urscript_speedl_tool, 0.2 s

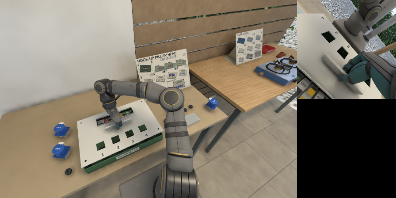R -154 552 369, -5 99 9, 44 10 -89, 3, tips 12 27 106, 18 43 105, 3 43 104. Base. Camera 662, 0 70 71, 100 0 0

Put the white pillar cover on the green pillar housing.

speedl(in_tool([0.000, 0.002, 0.008, -0.01, -0.02, 0.03]), a=5)
rq_move(255)
set_thumb([0.000, 0.000, 0.000])
set_index([0.000, 0.000, 0.000])
set_middle([0.000, 0.000, 0.000])
set_base([0.000, 0.000, 0.00])
